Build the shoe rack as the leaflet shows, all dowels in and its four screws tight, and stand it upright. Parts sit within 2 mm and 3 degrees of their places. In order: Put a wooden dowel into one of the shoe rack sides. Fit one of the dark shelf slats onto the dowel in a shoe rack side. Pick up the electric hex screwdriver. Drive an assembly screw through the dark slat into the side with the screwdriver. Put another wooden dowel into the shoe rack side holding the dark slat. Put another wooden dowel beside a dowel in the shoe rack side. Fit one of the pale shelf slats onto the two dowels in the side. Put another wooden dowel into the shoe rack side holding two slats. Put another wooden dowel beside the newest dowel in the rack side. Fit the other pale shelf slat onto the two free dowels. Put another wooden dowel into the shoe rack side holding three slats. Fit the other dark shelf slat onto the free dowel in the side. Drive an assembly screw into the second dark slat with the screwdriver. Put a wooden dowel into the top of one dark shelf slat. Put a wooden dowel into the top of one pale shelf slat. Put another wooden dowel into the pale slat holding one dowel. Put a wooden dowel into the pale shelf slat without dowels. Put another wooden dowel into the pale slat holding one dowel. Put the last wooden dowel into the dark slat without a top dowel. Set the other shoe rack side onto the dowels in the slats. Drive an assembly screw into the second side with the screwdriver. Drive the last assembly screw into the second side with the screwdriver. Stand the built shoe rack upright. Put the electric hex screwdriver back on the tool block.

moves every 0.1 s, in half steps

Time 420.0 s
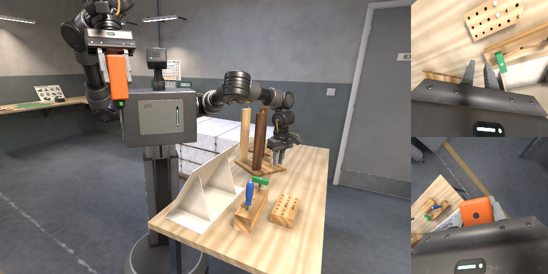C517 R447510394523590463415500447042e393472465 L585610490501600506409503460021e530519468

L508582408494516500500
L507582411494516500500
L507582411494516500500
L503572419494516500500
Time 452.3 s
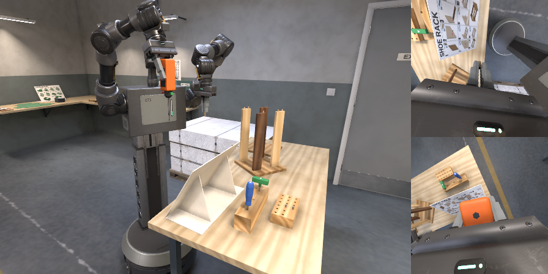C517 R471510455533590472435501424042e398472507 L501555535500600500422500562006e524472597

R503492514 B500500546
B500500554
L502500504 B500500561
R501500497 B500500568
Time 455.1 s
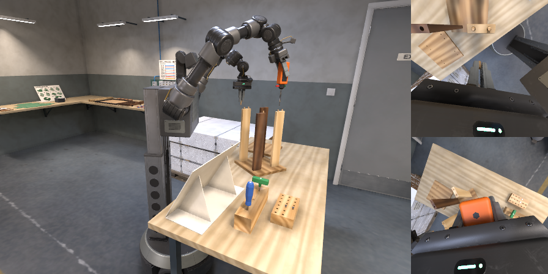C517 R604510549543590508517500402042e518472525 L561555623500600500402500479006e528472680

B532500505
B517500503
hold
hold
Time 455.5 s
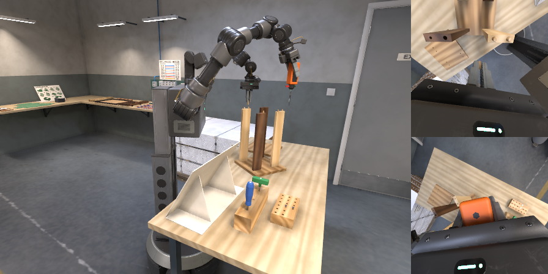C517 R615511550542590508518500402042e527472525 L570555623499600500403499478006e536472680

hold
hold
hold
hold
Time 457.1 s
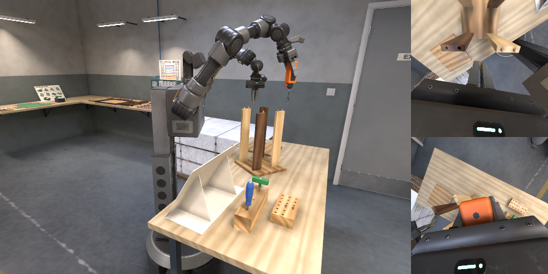C517 R612510550543590508518500402042e527472525 L581553620499600500403499477006e540473671

L565502495499502498500
L552506505499504498500
L538508508
L522506506e516512491
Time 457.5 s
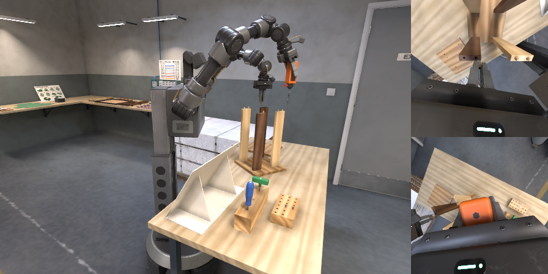C517 R613510550543590508518500402042e527472525 L591554619499600500402499478006e544476665

L514502503e514512497
Le508506499
hold
L498500501
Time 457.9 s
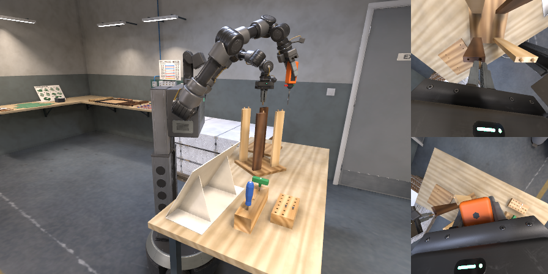C517 R613510550543590508518500402042e527472525 L594554620500600500402500479006e545477665

hold
hold
L498506501
L497512499
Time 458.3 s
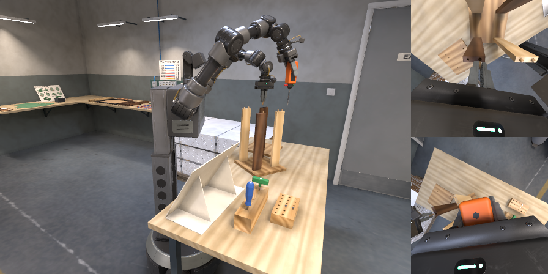C517 R612510550543590508518500402042e527472525 L594555620500600500402500479006e546477665

L497514499502500499500
L498512501
L498514501
L498516501
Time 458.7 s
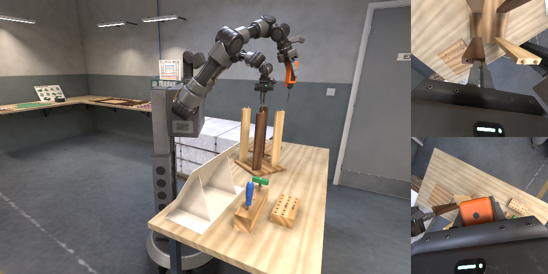C517 R612510550543590508518500402042e527472525 L593558620500600500402500478006e547478666

L498516501
L498510501
L498506501
hold
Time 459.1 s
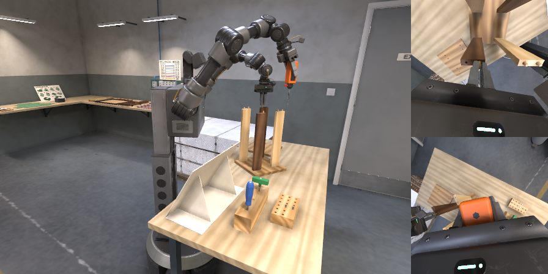C517 R612510550543590508518500402042e527472525 L593560620501600500402501478006e548479666

hold
L500510500
L498514501
L499510503
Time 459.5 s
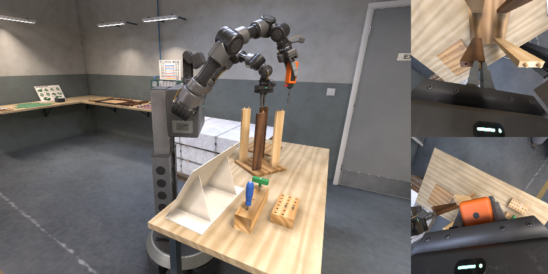C517 R612510550543590508518500402042e527472525 L593561619501600500402501478006e548479666

L499502503500500500510
L500500504500500500509
hold
hold
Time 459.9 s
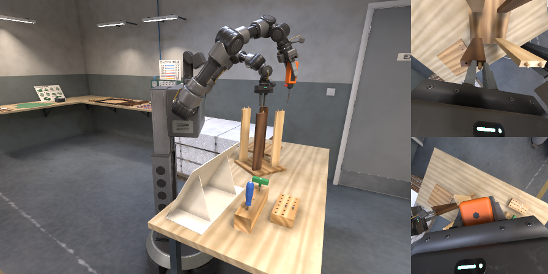C517 R613510550543590508518500402042e527472525 L593561620501600500402501478015e548480667

L497498499
L497490499
L497484499
L498484501
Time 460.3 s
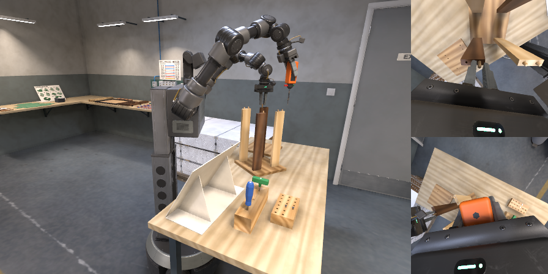C517 R612510550543590508518500402042e527472525 L593559620501600500402501478015e548479666

L498488501
L500488500
L500488500
L500492500
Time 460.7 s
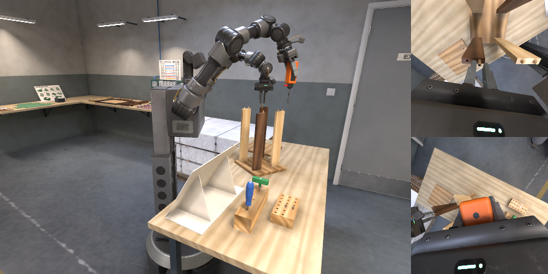C517 R612510550543590508518500402042e527472525 L593557620501600500402501478015e546478666

L498496501
hold
L498500501501500502485
hold
L500500500500500500500
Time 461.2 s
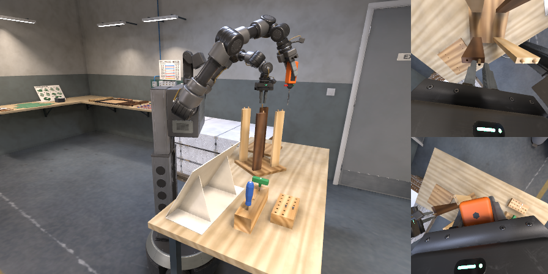C517 R612510550543590508518500402042e527472525 L593556620500600501402500478014e546478665

hold
hold
hold
L498500501
L498510501
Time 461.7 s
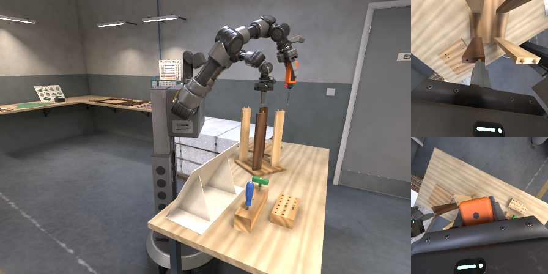C517 R612510550543590508518500402042e527472525 L593556620500600500402500478000e546478666

L498520501
L498528501
L500536500
L500542500
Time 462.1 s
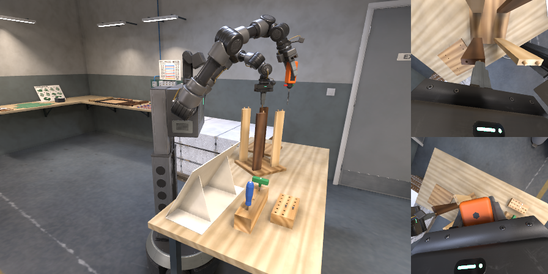C517 R612509550543590508518500402042e527472525 L593559620501600500402501478000e548479667

L500544500
L500540500
hold
hold
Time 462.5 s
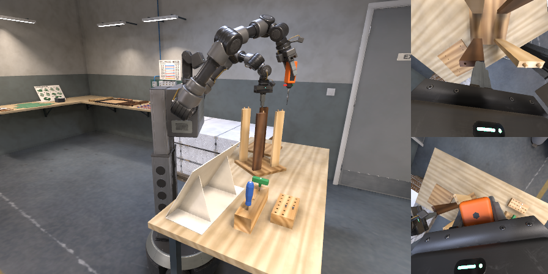C517 R611509550543590508518500402042e527472525 L593560619502600500402502478000e549480667

hold
L502534506
hold
hold
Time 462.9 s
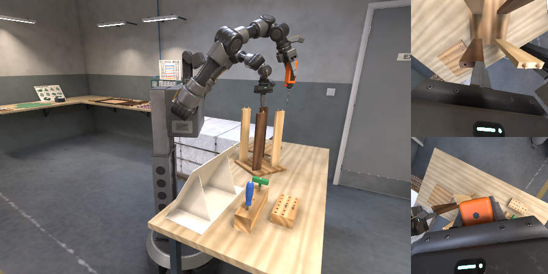C517 R612510549543590508518500402042e527472525 L593561619502600500402502479000e549480667

hold
L501526508
L505516507
L502496506
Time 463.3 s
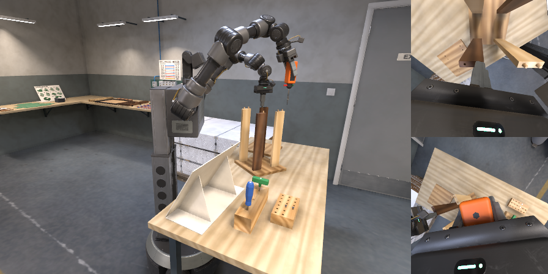C517 R612510550543590508518500402042e527472525 L593561619501600500402501479000e549480667

L507474506499498503540
L528460504494494500540
L549460499489488500540
L576482497486480497540
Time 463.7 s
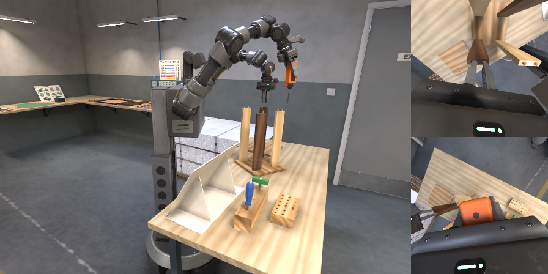C517 R613510550543590508518500402042e527472525 L597556620500600498403499476014e548479665

L598508497483474496540
L608538501480472493540
L607556508481474491540
L597572516483474490536
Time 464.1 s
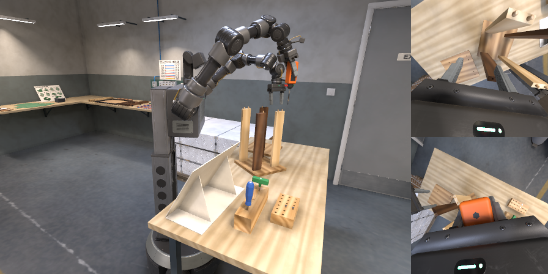C517 R613510550543590508518500402042e527472525 L615558619504599486408498460071e558489665

L584582520485476489500
L571592525487476488500
L562596529489478489500
L553602534492478490500e537578548
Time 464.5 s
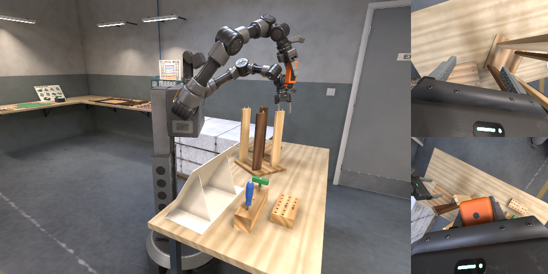C517 R612510550543590508518500402042e527472525 L632575623513597478416499446100e567503672

L544604538494480492500e532578547
L535606544495480493500
L529606544495482493500
L523606547496482495500
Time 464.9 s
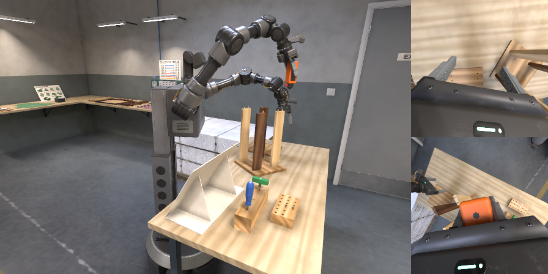C517 R613510550543590508518500402042e527472525 L641598632521595477425500433100e573518680

L517606547496482495500
L514606550497482497500
L510606552499484498500
L506604552499484498500
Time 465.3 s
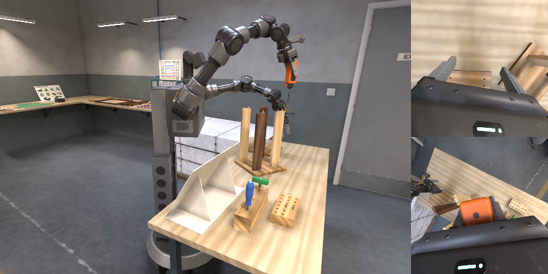C517 R612510550543590508518500402042e527472525 L645620642526594478434500425100e575533687

L503600549499484498500e501574530
L499588546499486498500e499570529
L499576539500488500500
L500556530500490500500
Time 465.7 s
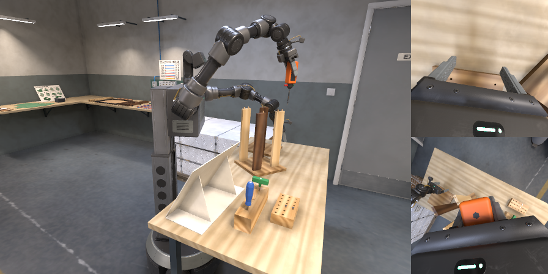C517 R612510550543590508518500402042e527472524 L645636650528594480441500419100e575546691

L498540522500492500500
L497524514
L499514507500498500500
L499506503
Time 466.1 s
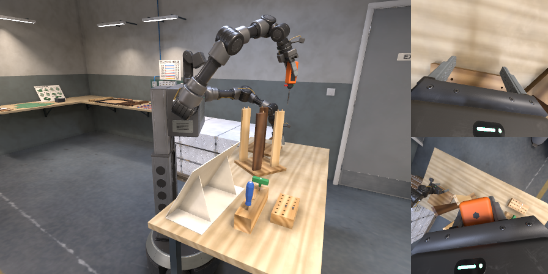C517 R612510550543590508518500402042e527472524 L645644655529594481445500417100e575550692

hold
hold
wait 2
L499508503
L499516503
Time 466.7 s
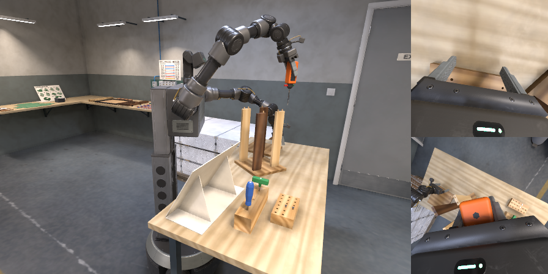C517 R612510550543590508518500402042e527472524 L645645655529594481445500417100e575551692

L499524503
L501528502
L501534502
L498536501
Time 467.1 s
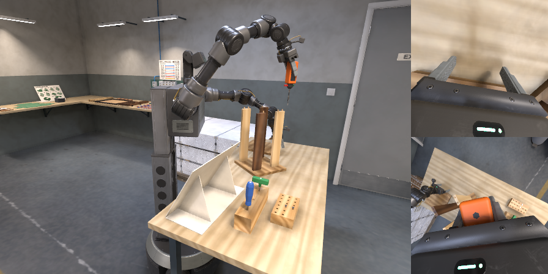C517 R612510550543590508518500402042e527472524 L645652655528594481445500417100e575555691

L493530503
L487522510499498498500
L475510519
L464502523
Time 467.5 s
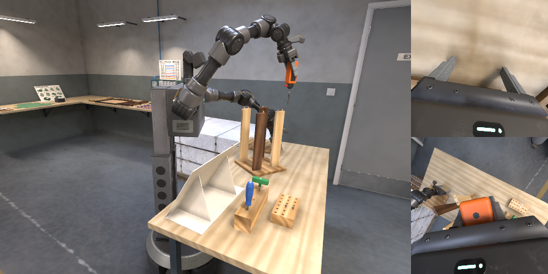C517 R613510550543590508518500402042e527472524 L642656658529594481446500416100e574558694

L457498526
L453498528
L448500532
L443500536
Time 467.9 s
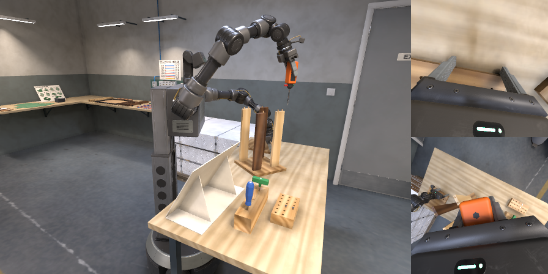C517 R612510550543590508518500402042e527472524 L633655663530593481445500416100e570555704

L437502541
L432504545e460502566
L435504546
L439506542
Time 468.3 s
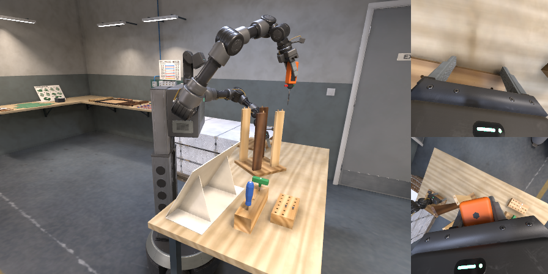C517 R613510550543590508518500402042e527472525 L623655670530593481445501417100e563555717

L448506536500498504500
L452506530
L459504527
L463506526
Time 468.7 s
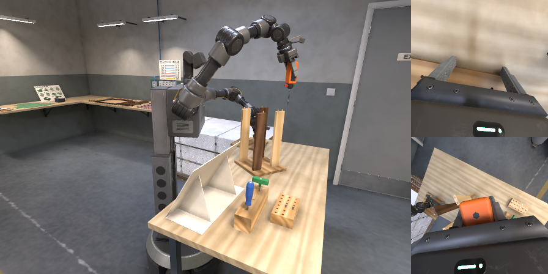C517 R613510550543590508518500402042e527472525 L614655676530593481444501417100e557554724

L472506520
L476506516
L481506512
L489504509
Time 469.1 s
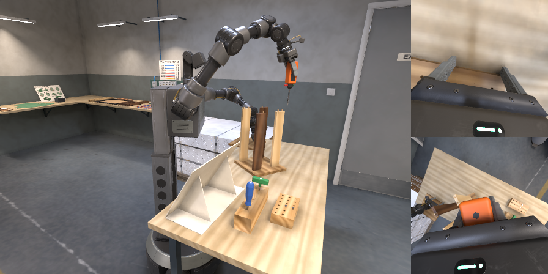C517 R612510550543590508518500402042e527472525 L610655678529594481445500417100e554554727

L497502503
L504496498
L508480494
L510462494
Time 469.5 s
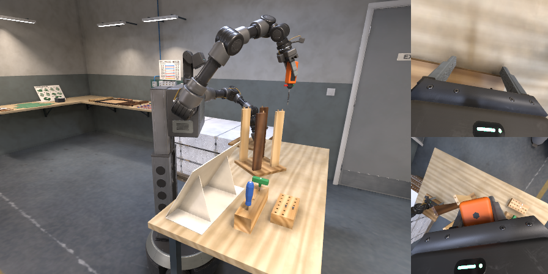C517 R612510550543590508518500402042e527472525 L611653678529594481445500416100e554553727

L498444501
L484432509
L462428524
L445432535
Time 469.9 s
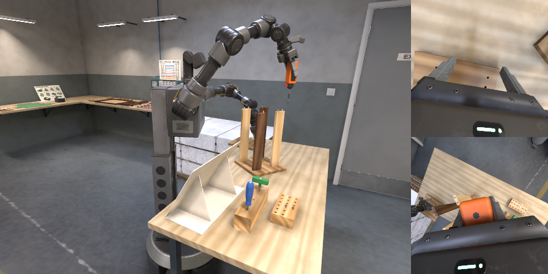C517 R613510550543590508518500402042e527472525 L607640681529594481445500416100e550547732

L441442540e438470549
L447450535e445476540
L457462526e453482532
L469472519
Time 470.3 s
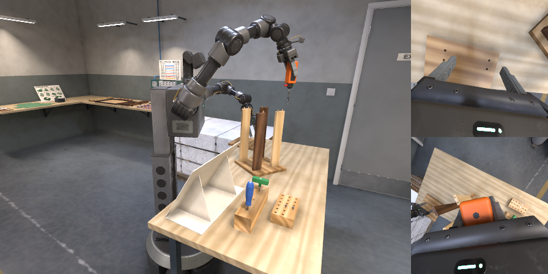C517 R612510550543590508518500402042e527472525 L597631687529594481445500416100e538542741

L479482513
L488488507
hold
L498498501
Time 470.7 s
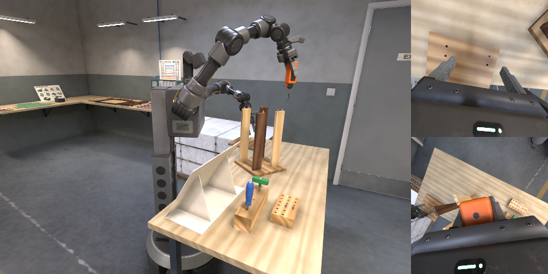C517 R612510550543590508518500402042e527472525 L595629688529594481445500416100e535541743

hold
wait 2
L507500495499502498460
L515502489497502499460
L531506481497504497460
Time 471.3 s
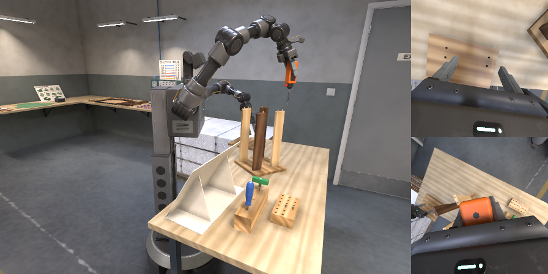C517 R612510550543590508518500402042e527472525 L596629687529594480445499417084e536541742

L546510470494506496464
L563514459491510495500
L575516450491512493500
L587518443488512492500
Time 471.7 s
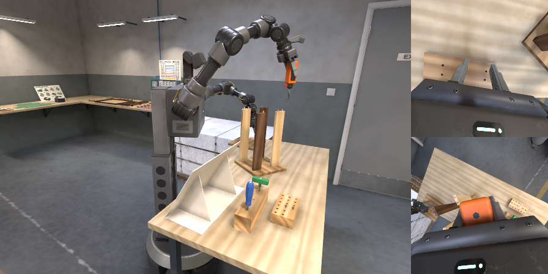C517 R612510550543590508518500402042e527472525 L606631681530592475441497420048e544543736

L593518436485514491500e562516446
L597518430484516492500
L598516427484518492500
L596518424482522494500
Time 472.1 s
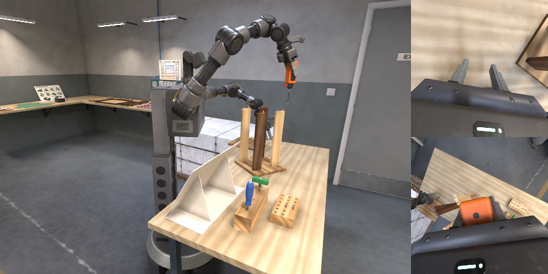C517 R612510550543590508518500402042e527472524 L627635666531587461431492428048e557547724

L592514419481524495500
L587512412475528497500
L577508408471532503500
L551498412469534508500
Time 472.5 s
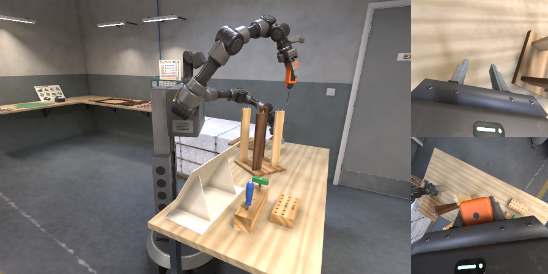C517 R612510550543590508518500402042e527472525 L644638650522579442419482444048e570556704

L518486421469534513500
L477474444470532521500
L443466465470528527500
L416458489471522534500
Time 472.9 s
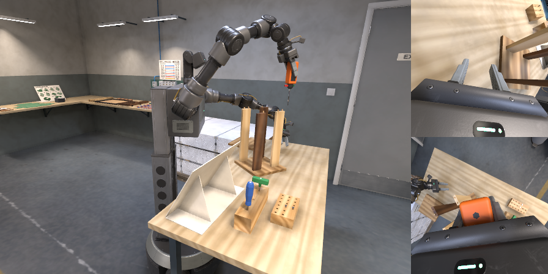C517 R613510550543590508518500402042e527472525 L642634637497566425413461469048e576563686

L398458509474518537500
L386456527477512538500
L379456537477508540500
L381458547479502539500
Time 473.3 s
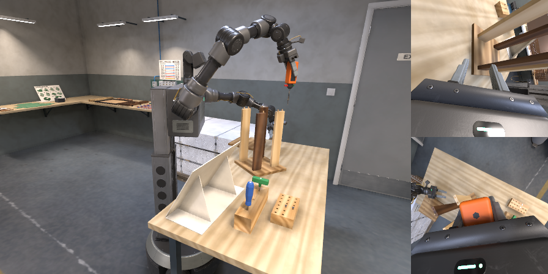C517 R613510550543590508518500402042e527472525 L624627640478551417422439483048e571560701

L383462552481498538500
L388468559485494537500
L392474564487492536500
L395480567486490534500
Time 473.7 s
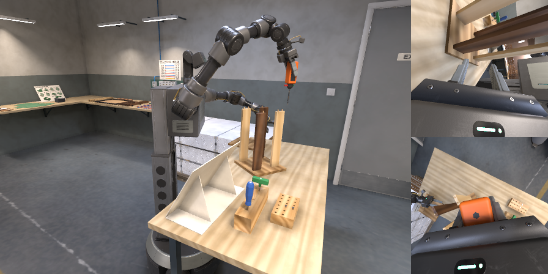C517 R612510550543590508518500402042e527472525 L599619652469532411443419491048e557561723

L399484570487486531500
L403488574489482531500
L408492577489478531500
L412500579488476529500
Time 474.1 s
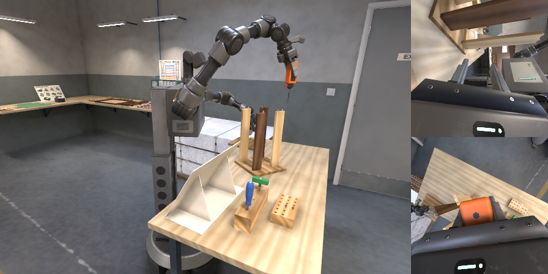C517 R612510550543590508518500402042e527472525 L580617666475518405462408492048e536565741

L416506584488472529500
L423514586489468526500
L428520588490464523500
L439526583491464521500
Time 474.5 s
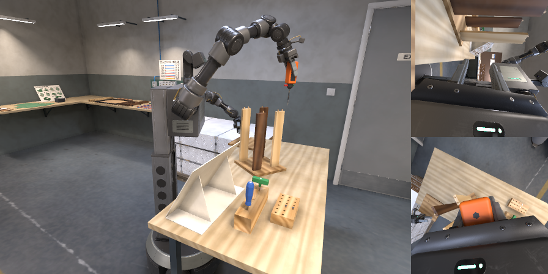C517 R612510550543590508518500402042e527472525 L565620683494508401481402493048e511566752

L449528577492466518500
L458534571493464516500
L464538571494462511500
L471542570494460511500
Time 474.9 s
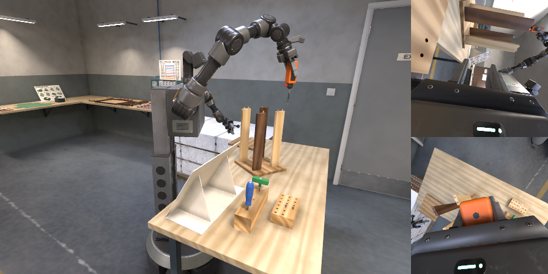C517 R612510550543590508518500402042e527472524 L557625697514505401493400494048e499565755

L474552573493454509500e475568491
L480560573492450507500e463584485
L489566569492448506500e450592479
L501566566493446503500e438586476
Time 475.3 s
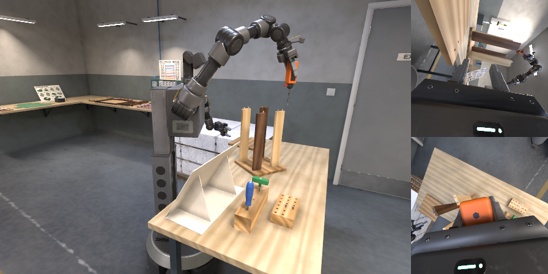C517 R612510550543590508518500402042e527472525 L552637713547504412501400497048e492578753

L511568558496446500500e439580473
L519566551497450499500e442572470
L522558538499456498500e456560473
L525550529499462498500e465550473
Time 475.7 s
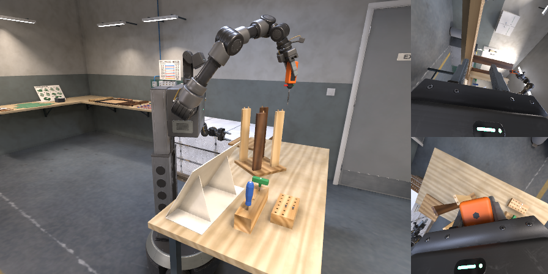C517 R612510550543590508518500402042e527472525 L555649724573501432501400499048e481592747

L521538520499472498500
L516528513499480498500
L510516509499488498500
L506510504500492500500
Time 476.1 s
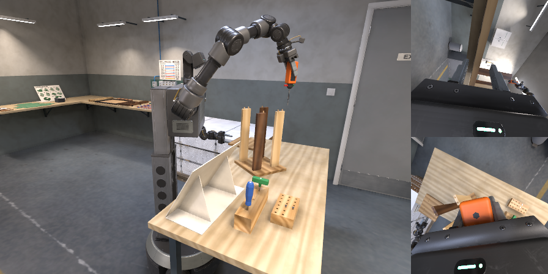C517 R612510550543590508518500402042e527472525 L558655727582500443500400500048e478598744

L503504501
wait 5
L499500498
hold
hold
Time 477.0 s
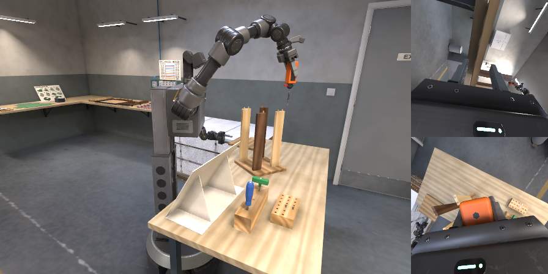C517 R612510550543590508518500402042e527472525 L559655727583500444500400500048e478598744

L500500500
hold
L502500499
L507498495
L513498490
L525498483
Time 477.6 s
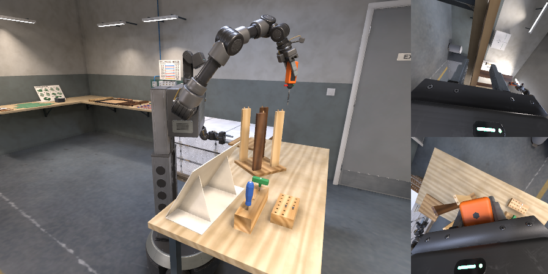C517 R612510550543590508518500402042e527472525 L560655726583500444500400500048e479598744

L536498477499498498500
L544498471
L551498466
L553500465
